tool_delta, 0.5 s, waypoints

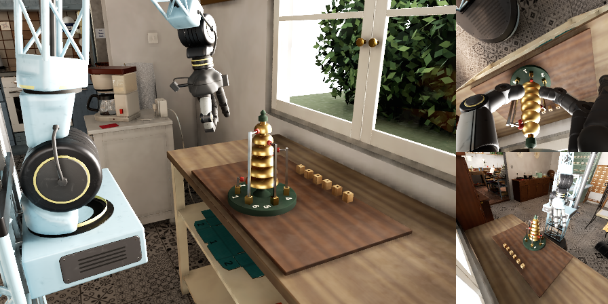R -50 282 1010, 12 99 1, 10 -2 99, 24, tips 0 -25 158, 30 124 157, 0 22 160, -30 122 160. Base. Camera 529, -1 33 94, 100 2 0

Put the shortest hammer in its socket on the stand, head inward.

R515502459503513499501t500500500i500500501m500501501r500504496 B500500500
